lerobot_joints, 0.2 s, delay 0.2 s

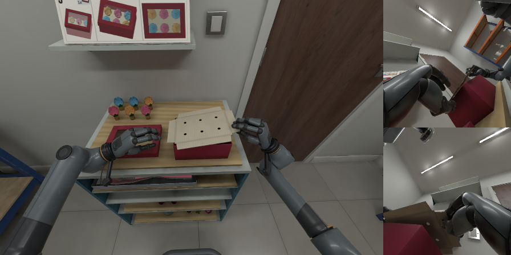R joints -2 34 -14 95 -10 66 52, 500 -175 153, 47 88 3, -11 2 99, 0, tips 17 40 122, 24 52 124, 6 51 123, -13 42 57. L joints -7 35 3 119 131 -55 -88, 477 122 112, 44 -81 -39, 1 44 -90, 36, tips 17 -21 123, 26 -73 125, 6 -73 124, -13 -40 67. Torso joints 564. Base. Head -2 45. Camera 133 -3 522, 71 -2 -71, -3 -100 0
{"right_j1.pos": -1.7, "right_j2.pos": 34.3, "right_j3.pos": -14.5, "right_j4.pos": 94.7, "right_j5.pos": -10.3, "right_j6.pos": 65.9, "right_j7.pos": 52.2, "right_grip.pos": 0, "right_thumb_x.pos": 16.7, "right_thumb_y.pos": 40.0, "right_thumb_z.pos": 121.6, "right_index_x.pos": 24.0, "right_index_y.pos": 52.4, "right_index_z.pos": 124.3, "right_middle_x.pos": 5.6, "right_middle_y.pos": 51.3, "right_middle_z.pos": 122.9, "right_ring_x.pos": -13.5, "right_ring_y.pos": 42.1, "right_ring_z.pos": 56.5, "left_j1.pos": -7.2, "left_j2.pos": 35.3, "left_j3.pos": 3.3, "left_j4.pos": 119.0, "left_j5.pos": 131.1, "left_j6.pos": -54.6, "left_j7.pos": -88.4, "left_grip.pos": 37, "left_thumb_x.pos": 17.0, "left_thumb_y.pos": -20.8, "left_thumb_z.pos": 123.4, "left_index_x.pos": 25.9, "left_index_y.pos": -73.2, "left_index_z.pos": 124.7, "left_middle_x.pos": 5.6, "left_middle_y.pos": -73.4, "left_middle_z.pos": 124.4, "left_ring_x.pos": -13.1, "left_ring_y.pos": -40.3, "left_ring_z.pos": 66.7, "t1.pos": 564.3, "forward.pos": 0.0, "left.pos": 0.0, "turn_left.pos": 0.0, "pan.pos": -1.9, "tilt.pos": 45.0}

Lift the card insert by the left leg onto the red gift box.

{"right_j1.pos": -3.5, "right_j2.pos": 36.8, "right_j3.pos": -16.1, "right_j4.pos": 93.7, "right_j5.pos": -11.1, "right_j6.pos": 63.4, "right_j7.pos": 54.9, "right_grip.pos": 0, "right_thumb_x.pos": 21.7, "right_thumb_y.pos": 71.1, "right_thumb_z.pos": 104.6, "right_index_x.pos": 22.1, "right_index_y.pos": 33.3, "right_index_z.pos": 113.8, "right_middle_x.pos": 5.6, "right_middle_y.pos": 35.8, "right_middle_z.pos": 113.4, "right_ring_x.pos": -13.4, "right_ring_y.pos": 42.2, "right_ring_z.pos": 56.5, "left_j1.pos": -7.0, "left_j2.pos": 35.2, "left_j3.pos": 2.6, "left_j4.pos": 119.5, "left_j5.pos": 130.5, "left_j6.pos": -53.7, "left_j7.pos": -88.1, "left_grip.pos": 30, "left_thumb_x.pos": 17.1, "left_thumb_y.pos": -24.6, "left_thumb_z.pos": 122.8, "left_index_x.pos": 25.8, "left_index_y.pos": -68.6, "left_index_z.pos": 124.2, "left_middle_x.pos": 5.6, "left_middle_y.pos": -68.9, "left_middle_z.pos": 123.9, "left_ring_x.pos": -13.1, "left_ring_y.pos": -40.3, "left_ring_z.pos": 66.2, "t1.pos": 564.3, "forward.pos": 0.0, "left.pos": 0.0, "turn_left.pos": 0.0, "pan.pos": -1.9, "tilt.pos": 45.0}
